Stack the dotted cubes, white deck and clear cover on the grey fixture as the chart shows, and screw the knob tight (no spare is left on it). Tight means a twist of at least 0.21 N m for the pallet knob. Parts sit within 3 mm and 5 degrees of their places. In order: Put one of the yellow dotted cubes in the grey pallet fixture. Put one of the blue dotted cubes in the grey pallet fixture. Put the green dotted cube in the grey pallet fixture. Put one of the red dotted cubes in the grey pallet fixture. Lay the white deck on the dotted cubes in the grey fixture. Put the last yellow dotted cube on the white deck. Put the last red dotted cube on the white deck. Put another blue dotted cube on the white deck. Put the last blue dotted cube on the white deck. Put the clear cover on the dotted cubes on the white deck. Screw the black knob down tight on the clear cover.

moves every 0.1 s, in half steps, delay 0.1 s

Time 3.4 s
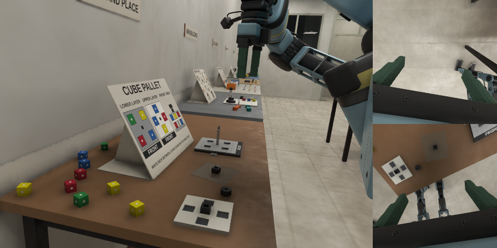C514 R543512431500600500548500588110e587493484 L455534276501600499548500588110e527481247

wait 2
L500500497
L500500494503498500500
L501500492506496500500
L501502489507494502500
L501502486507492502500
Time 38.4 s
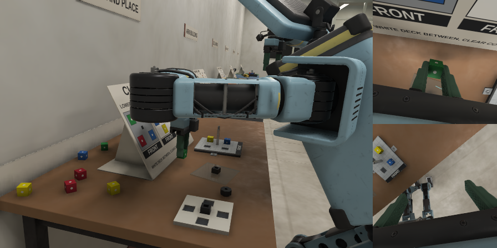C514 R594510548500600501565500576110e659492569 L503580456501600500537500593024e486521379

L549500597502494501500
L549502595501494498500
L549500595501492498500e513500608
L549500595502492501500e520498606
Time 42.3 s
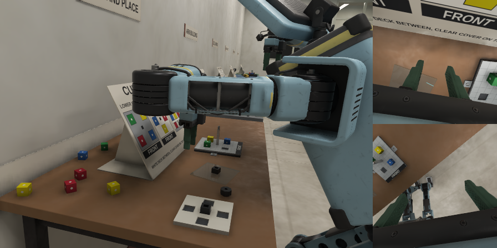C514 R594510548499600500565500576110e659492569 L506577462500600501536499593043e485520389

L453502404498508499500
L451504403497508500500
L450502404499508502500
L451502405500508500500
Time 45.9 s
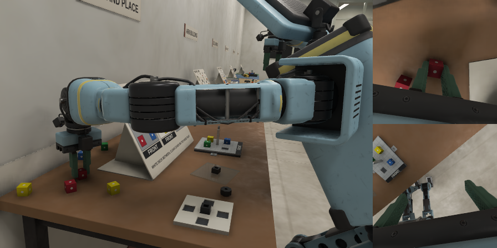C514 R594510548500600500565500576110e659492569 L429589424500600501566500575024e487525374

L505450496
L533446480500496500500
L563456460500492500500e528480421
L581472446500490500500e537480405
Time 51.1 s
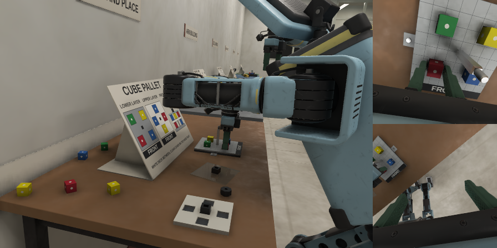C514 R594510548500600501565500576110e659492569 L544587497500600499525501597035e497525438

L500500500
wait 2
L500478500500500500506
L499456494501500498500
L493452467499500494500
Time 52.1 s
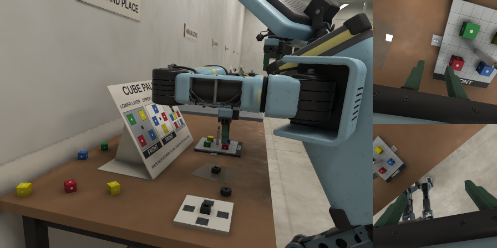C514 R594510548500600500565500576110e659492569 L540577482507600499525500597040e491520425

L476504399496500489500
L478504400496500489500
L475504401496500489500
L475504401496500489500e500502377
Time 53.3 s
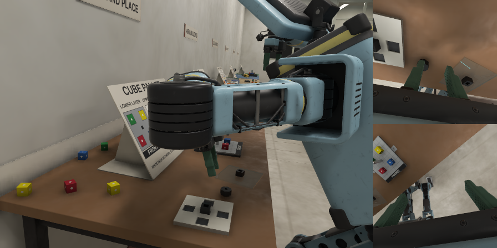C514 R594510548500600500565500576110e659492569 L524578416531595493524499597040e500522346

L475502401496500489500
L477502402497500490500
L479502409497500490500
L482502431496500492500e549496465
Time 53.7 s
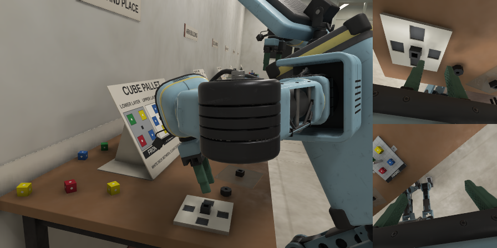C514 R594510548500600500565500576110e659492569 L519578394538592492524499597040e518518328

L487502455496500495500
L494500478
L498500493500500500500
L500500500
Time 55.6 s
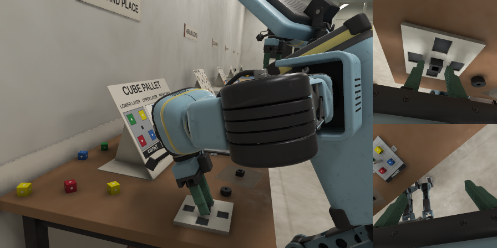C514 R594510548500600501565500576110e659492569 L519586386542590490523500597040e525517323

L500500500499500502460
hold
hold
hold
hold
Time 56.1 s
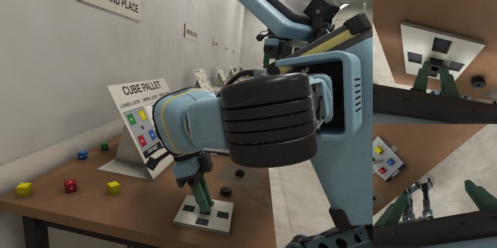C514 R594510548500600501565500576110e659492569 L519586386541591490523500597022e525517323

hold
L500476500
L501454506
L505446534
L510448566
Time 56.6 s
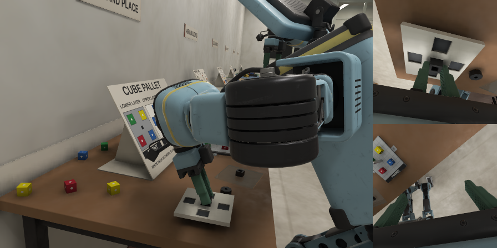C514 R594510548500600501565500576110e659492569 L519579387541591490523500597022e526517322

L513460588
L513476598
L514482604
L514484604503500500500
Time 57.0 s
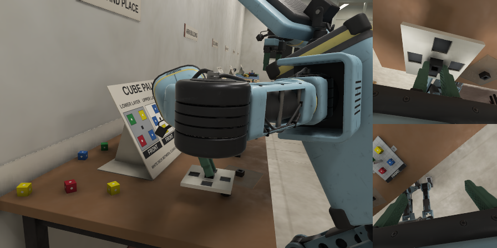C514 R594510548500600501565500576110e659492569 L522572407541591489524501597022e510519334

L514484604e428500598
L515484602
L515482602
L515484602
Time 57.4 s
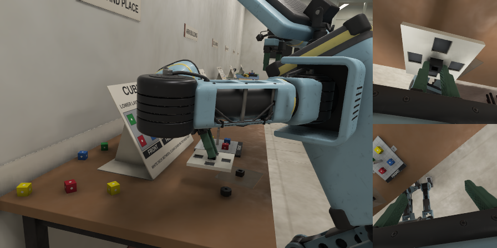C514 R594510548500600501565500576110e659492569 L525568429541590489524500597022e494520356

L514482604
L514482604
L515484602
L515484602e492488607
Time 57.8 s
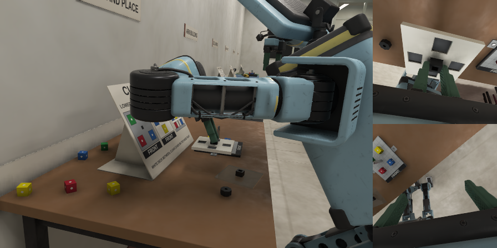C514 R594510548500600501565500576110e659492569 L528565452542590489524500597022e486520382

L515484602
L514484601
L513484598
L514484594502500501500
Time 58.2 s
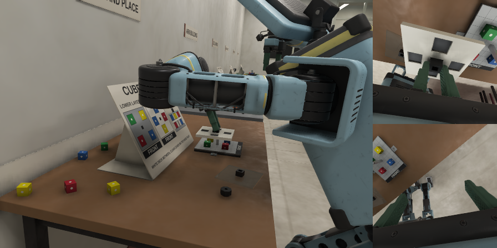C514 R594510548500600501565500576110e659492569 L531561475542590489524500597022e485518406

L510488573
L505492549
L500496523
hold
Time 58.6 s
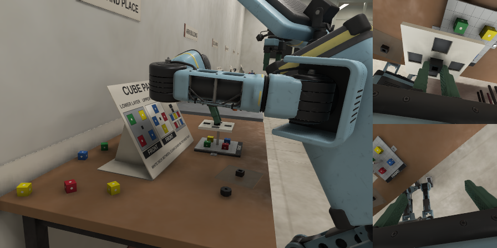C514 R594510548500600501565500576110e659492569 L534559489541591490524500597022e489517422

hold
hold
L506500522e509490522
L510500543
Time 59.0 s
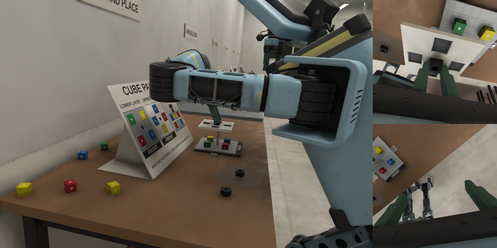C514 R594510548500600501565500576110e659492569 L533559490541591490524500597022e489517422

L515502559
L516504562
L513502550
L509500534
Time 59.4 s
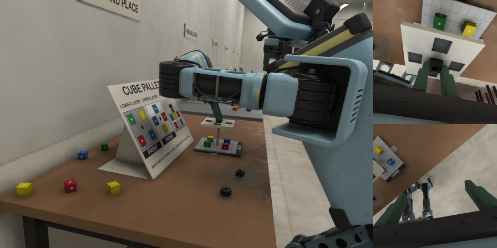C514 R594510548500600500565500576110e659491569 L537560503541590490524500597022e494516433

L506500525
L505504519
L503510512
L501516506
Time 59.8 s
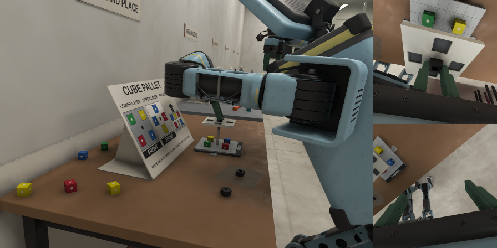C514 R594510548500600501565500576110e659491569 L538561508541591490524500597022e498516439

L500518500
L500518500
L500516500
L500518500
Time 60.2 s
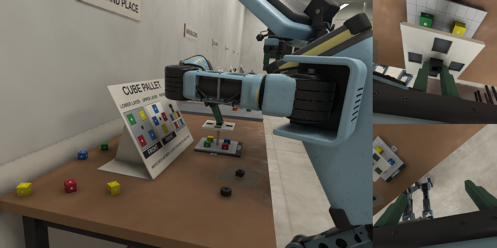C514 R594510548500600501565500576110e659491569 L538565508541591490524500597022e498518439

L500520500
L500524500
L501534498
L501542498e500518500
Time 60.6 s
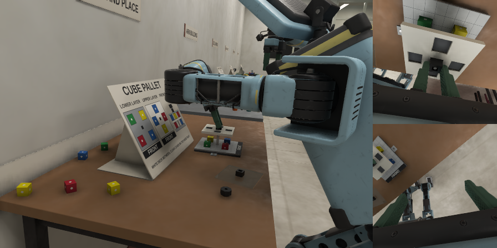C514 R594510548500600501565500576110e659491569 L538570508541591490524500597022e498521439

L500540500e500514500
L502532501
L502520501
L501510498500500500514
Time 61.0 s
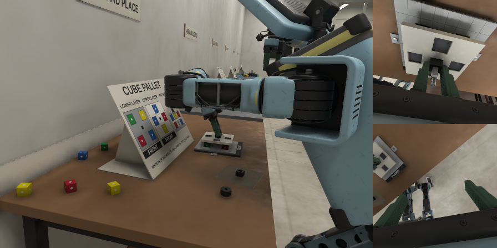C514 R594510548500600500565500576110e659492569 L538578508541591490524500597022e498525439

L501502498500500500509
L500500500
hold
hold
hold
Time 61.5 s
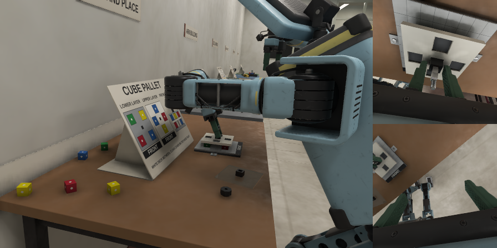C514 R594510548500600501565500576110e659492569 L538578508541591490524500597031e498525439

L500478500500500500512
L500452497
L494428491500506503500
L486418482502510507500
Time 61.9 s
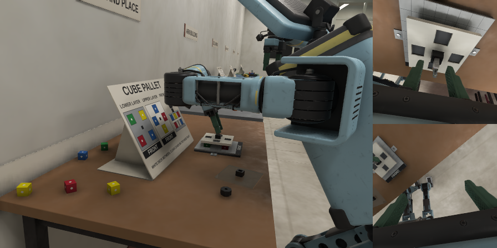C514 R594510548500600500565500576110e659492569 L538571508541591490525500597043e498523439

L469430459503512510500e481452463
L450456434503512510500e469468439
L439482421501512508500e466484426
L436498419500512507500e468496420
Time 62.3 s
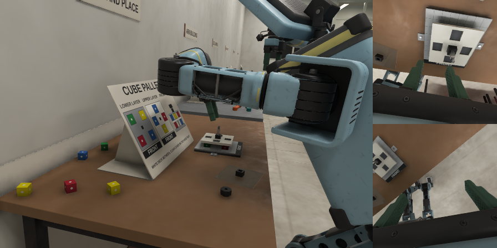C514 R594510548500600500565500576110e659492569 L529558497533594489533499594043e493514431

L436502419502512507500e471498415
L437502417502510507500
L437502417502510507500
L437504417502512507500
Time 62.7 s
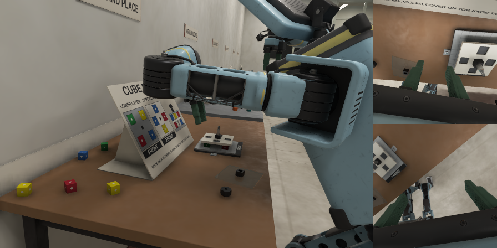C514 R594510548499600500565500576110e659492569 L515559478527596489541499591043e487513412

L437504417501512508500
L437502417501510508500
L437502417502510507500e503500414
L437502417502512507500e508498410
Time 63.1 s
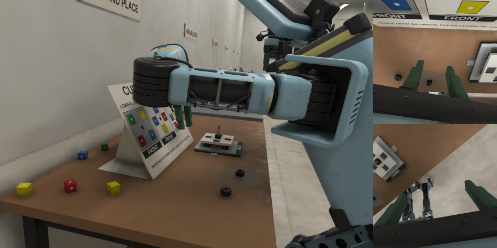C514 R594510548500600500565500576110e659492569 L501559460520597489549500587043e485515393

L437502417502512507500e513500414
L436504419502510507500
L436504419504510505500
L437502417504510505500
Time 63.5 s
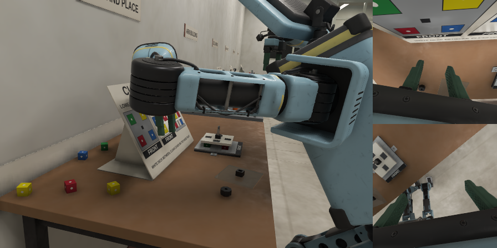C514 R594510548500600500565500576110e659492569 L487560442515598491556500583043e487515374

L437502417502510507500
L437502417504510508500
L439502418504512508500
L439504418505512506500
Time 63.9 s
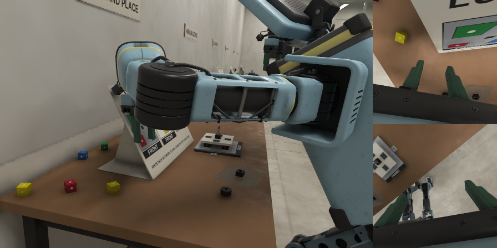C514 R594510548500600500565500576110e659492569 L473561423509599493563500578043e493517358

L440518424505512506500
L445536430505512506500
L461562453505512506500
L478578476505512506500
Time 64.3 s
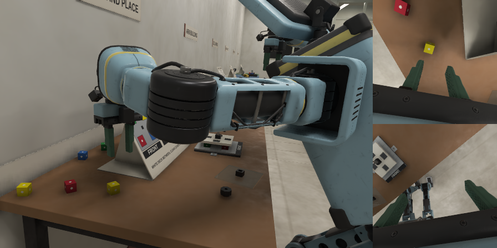C514 R594510548500600500565500576110e659492569 L461566407504600497570499572043e500519346

L490570493505510506500
L497548498504506505500
L500524500
hold
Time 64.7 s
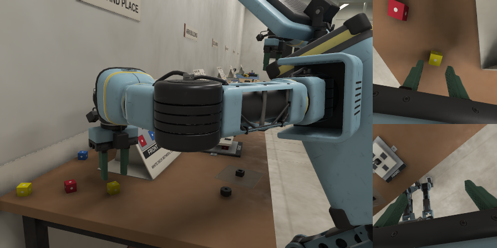C514 R594510548500600500565500576110e659492569 L459580405500600500574500567043e503521343

hold
hold
L498518503
L495536506
L496540505500502500500
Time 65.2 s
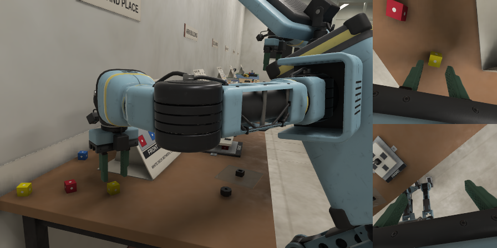C514 R594510548500600501565500576110e659492569 L459581405500600500574500567043e502521343

L499534502
L500520500
hold
hold
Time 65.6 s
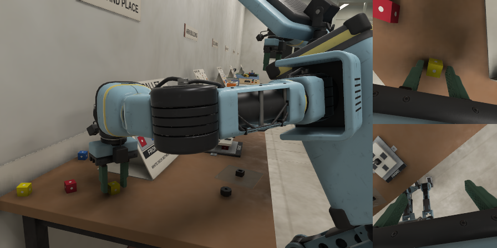C514 R594510548500600501565500576110e659492569 L459589406500600500574500567043e502523344

L500500500500500500460
L500500500500500500460
L500500500500500500460
L500500500500500500472
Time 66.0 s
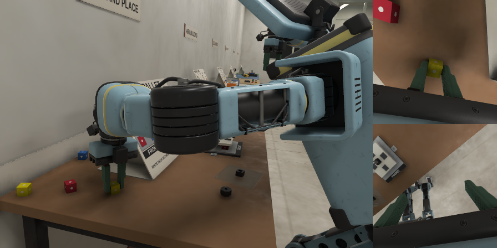C514 R594510548500600501565500576110e659492569 L458589406500600500574500567025e502523344

hold
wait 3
L500476500
L501450498500498500500
L506424495500494500500
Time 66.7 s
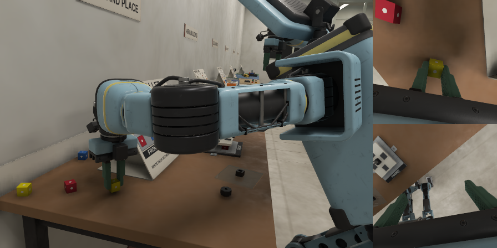C514 R594510548500600500565500576110e659492569 L458585406500600500574500567024e502522344

L518414489500490500500
L547438475498486499500
L571472469498484499500
L583494500500484500500
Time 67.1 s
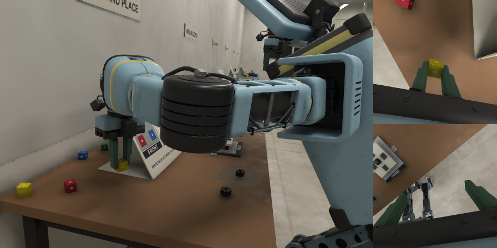C514 R594510548500600500565500576110e659492569 L466570402500600500568501573024e505520339

L584504541501486498500
L575506570501488498500
Re500502500 L567504581501490498500e460500543
L562502584501490498500e453494555
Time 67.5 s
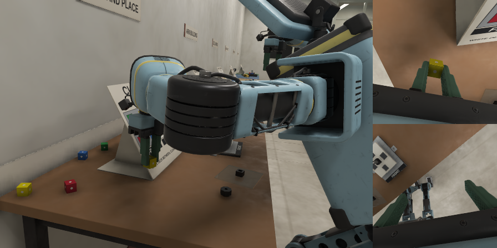C514 R594510548500600500565500576110e659492569 L483571412500600500560500580024e507519338

L559500588500490500500
L561504589500490500500
L561504589501488498500
L559502588503488500500
